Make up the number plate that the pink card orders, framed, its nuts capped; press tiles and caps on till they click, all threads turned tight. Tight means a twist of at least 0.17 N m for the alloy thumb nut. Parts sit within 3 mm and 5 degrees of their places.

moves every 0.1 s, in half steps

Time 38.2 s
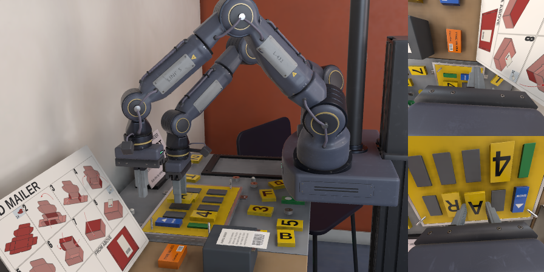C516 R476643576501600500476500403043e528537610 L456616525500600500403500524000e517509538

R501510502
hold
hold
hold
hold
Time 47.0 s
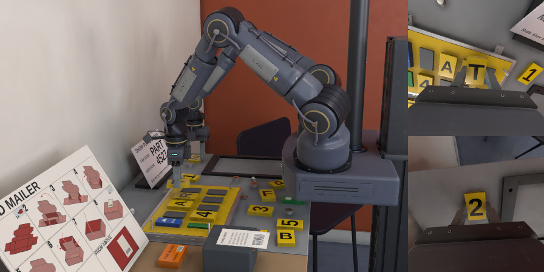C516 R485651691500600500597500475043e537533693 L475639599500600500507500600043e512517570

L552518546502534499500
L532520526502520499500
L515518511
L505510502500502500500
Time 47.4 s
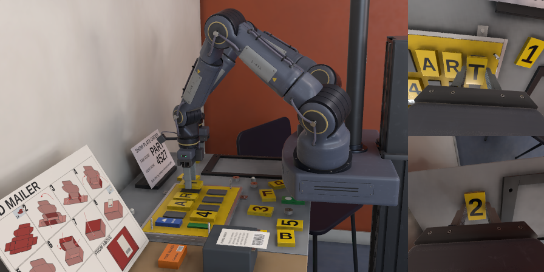C516 R485651691500600500597500475043e537533693 L482644606500600500524500597043e513519575

hold
hold
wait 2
L499498498
hold
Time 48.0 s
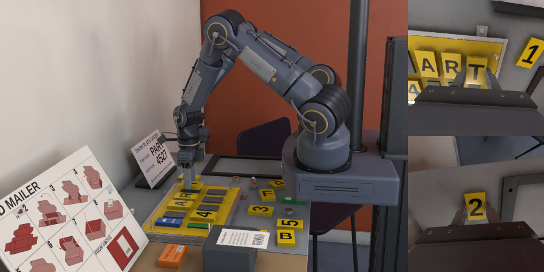C516 R485651692500600500597500475043e537533693 L482644606500600500524500597043e512519575

hold
L501500497
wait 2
L502504499
L502510499
L500512500
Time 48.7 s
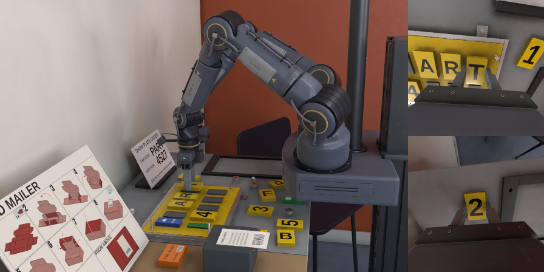C516 R485651692500600500597500475043e537533693 L482645606500600500524500597043e512520575

L501510497
L501508497
L502508499
L502510499
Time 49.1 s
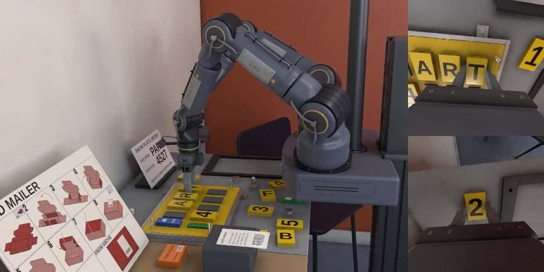C516 R485651692500600500597500475043e537533693 L482647606500600500524500597043e511522576

L501512497
L501516497
L501522497
L501526497
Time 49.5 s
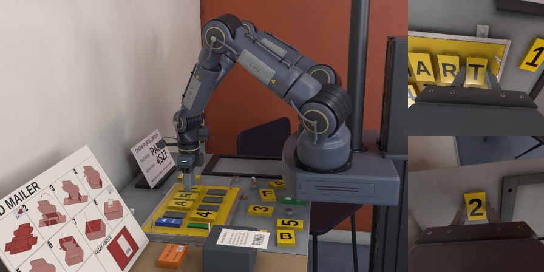C516 R485651691500600500597500475043e537534693 L482648606500600500524500597043e511523577

L501532497
hold
hold
L501516497
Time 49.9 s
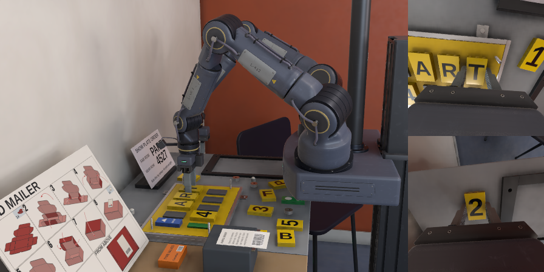C516 R485651691500600500597500475043e536534693 L482648606500600500524500597043e510523577

L501504497500498500510
L501500497500498500508
hold
hold
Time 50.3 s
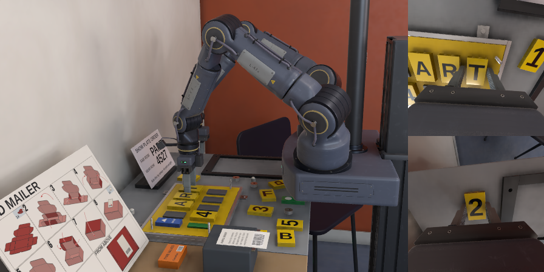C516 R485651691500600500597500475043e537534693 L482648606500600500523500597053e511523577

R502498499 L504496499
R501486497 L504486499
R503474490500496500500 L501472497e503484481
R507458467500486500500 L500452489e510470470
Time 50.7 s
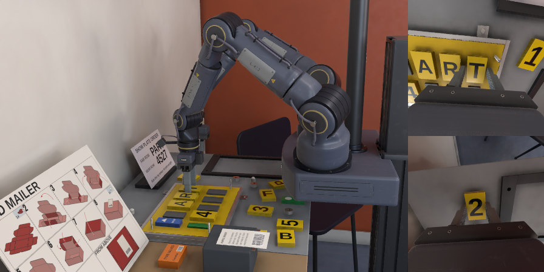C516 R485649691500600500597500476043e538532693 L482645606500600500523500597051e512520575

R509450441500474500500 L498434473
R514452409500462500500 L495432444
R517462390500454500500 L492442413
R517470379500450500500 L488450393
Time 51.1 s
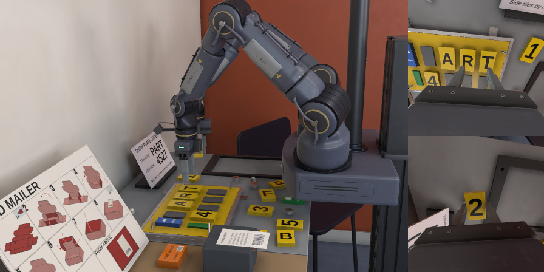C516 R487639674500600500600500502043e539523686 L481632595500600500523500597051e516511563

R517478375500448500500 L487456385
R519484379500448500500 L487464385
R520488376499446498500 L487468385
R520492376499446498500 L489470384
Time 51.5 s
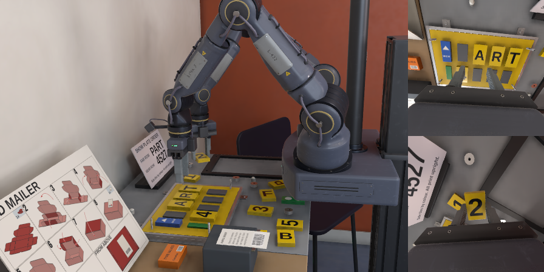C516 R491636647500600500591500541043e536520676 L478624570500600500523500597051e521505545

R519494379498448501500 L488472387
R518498377498448501500 L488474393
R519502379500448500500 L490478403
R519504379500446500500 L491482417
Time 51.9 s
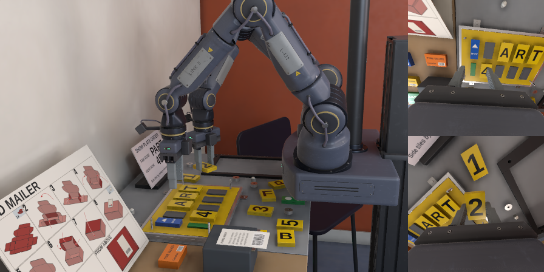C516 R495635620500600500568500573043e530521663 L475618547500600500523500597051e527502532

R518506381498448501500 L495486438
R518512388498452501500 L495490459
R518518398498456501500 L498494477
R516522414498462501500 L503496490
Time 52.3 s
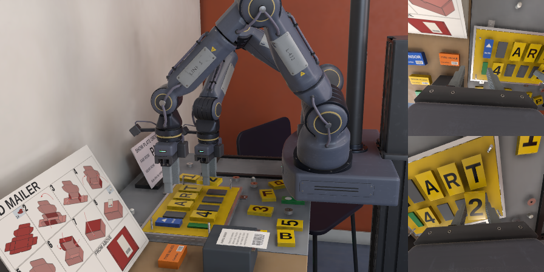C516 R498638595500600500536500593043e524527648 L473616536500600500523500597051e529502528

R511524440500474500500
R507524467500486500500
R503520486498494501500
R501510497498498501500
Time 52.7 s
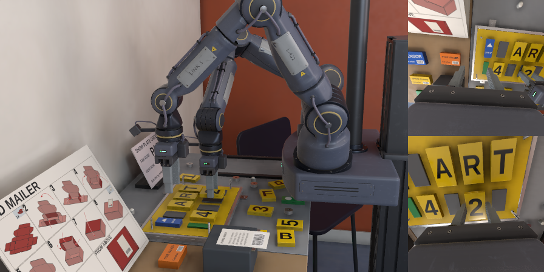C516 R500643586500600500524500597043e521533641 L474616536500600500523500597051e529502528

hold
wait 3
L501498504
hold
L503498503
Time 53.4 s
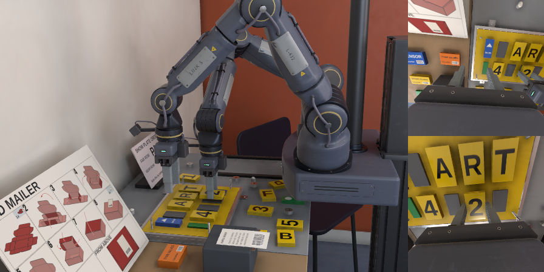C516 R499644586500600500524500597043e521533641 L473616536500600500523500597051e529502528

hold
hold
hold
R505506502
R505512502
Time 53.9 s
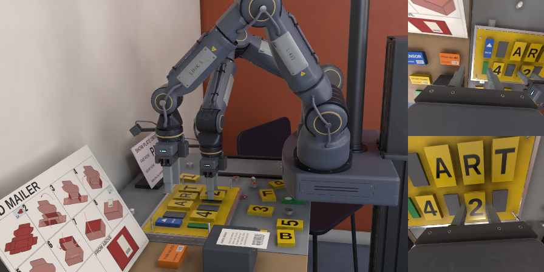C516 R500645586500600500524500597043e521533640 L474616536500600500523500597051e529502528

R505512502
R503510501
R503508501
R503506501
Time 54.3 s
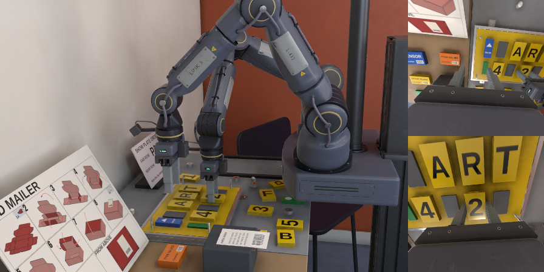C516 R500647586500600500524500597043e521534640 L474616536500600500523500597051e529502528

R503510501
R503512501
R503518501500500500500
R503524501
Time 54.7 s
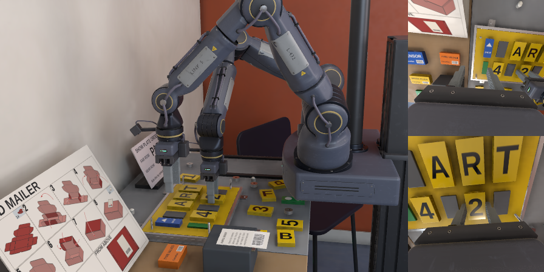C516 R500647586500600500524500597043e520535639 L474616536500600500523500597051e529502528

R503530501
R503534501
R503534501
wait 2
R504516500
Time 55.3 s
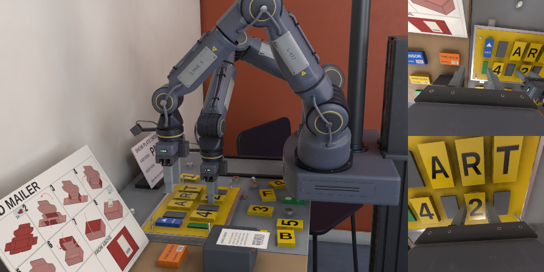C516 R500648586500600500524500597043e520535639 L474616536500600500523500597051e529502528

R504502500500500500510
R504500500500500500508
hold
hold
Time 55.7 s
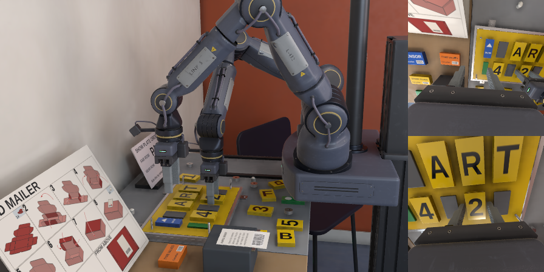C516 R500648586500600500524500597053e521535639 L474616536500600500523500597051e529502528

R503496501
R501488502
R501478502
R503466501
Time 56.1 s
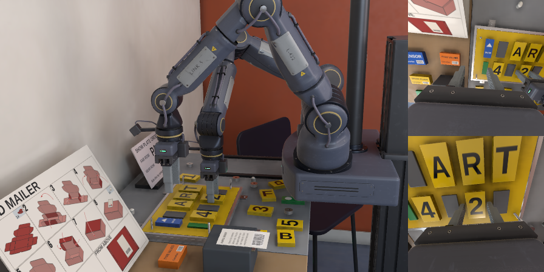C516 R500646586500600500524500597051e521534639 L474616536500600500523500597051e529502528

R503460501
hold
hold
hold
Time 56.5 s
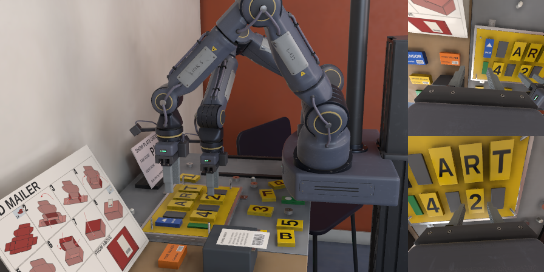C516 R500641586500600500524500597051e522531641 L474616536500600500523500597051e529502528

hold
R503500501
hold
B499501500
B493505500
B481512499
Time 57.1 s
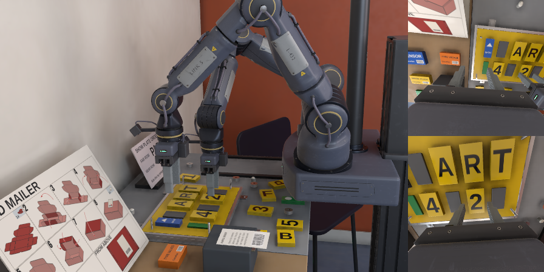C516 R501641586500600500524500597051e523531640 L474616536500600500523500597051e530502527

B468521499
B459527498
B454530498
B455530498
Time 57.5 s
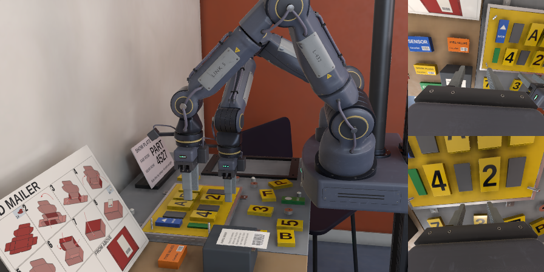C516 R515641571500600500524500597051e537530626 L488616521500600500524500597051e544502513

B460526498
B470520499
B483511500
hold
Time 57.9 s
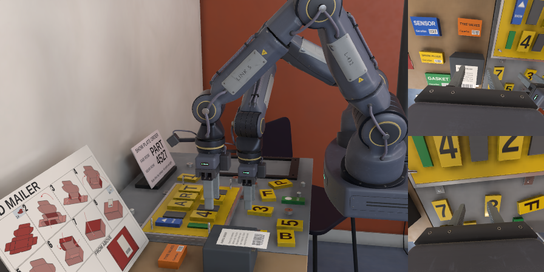C516 R526641560500600501524500597051e548531615 L499616510500600500524500597051e554502502

hold
hold
hold
hold
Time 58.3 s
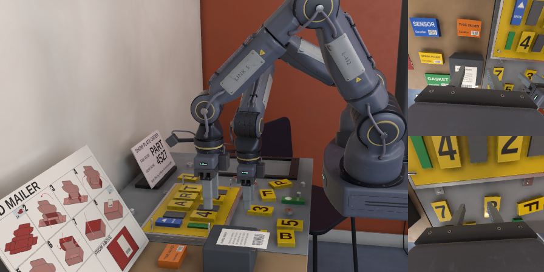C516 R525641561500600500525500597051e548531615 L498616511500600500524500597051e554502502

hold
hold
R504490500 L513498495
R511484496 L526498485
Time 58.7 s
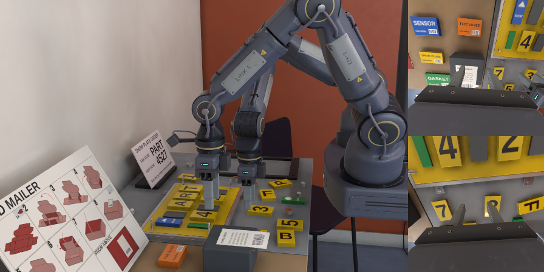C516 R525640560500600500525500597051e548530615 L499616510500600500524500597051e554502501

R531482486 L548498470
R553486475500498500500 L567498458
R574494464500496500500 L586498447
R583504459500496500500 L597498440
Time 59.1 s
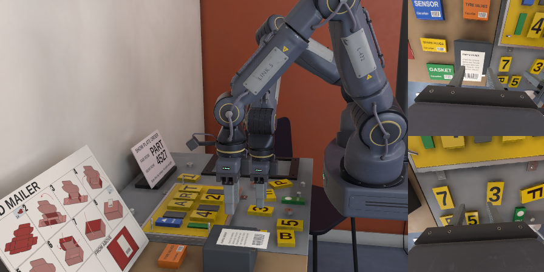C516 R536638555500600500523500597051e551526610 L513616501500600500524500597051e564498497

R582516461 L599498440
R571526468500498500500 L594498444
R551534478 L579498454
R533534485 L561498463
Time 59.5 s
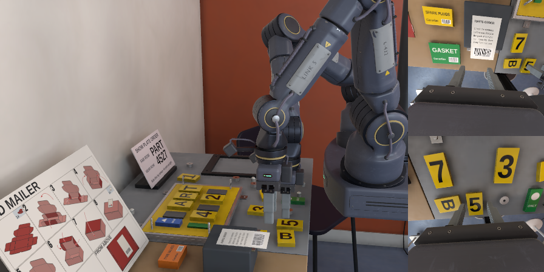C516 R550643547500600500522500598051e554526599 L532616489500600500524500597051e578494493

R517528493 L541498478
R506518498498498501500 L525498488
L513498495
R501502502500500500500
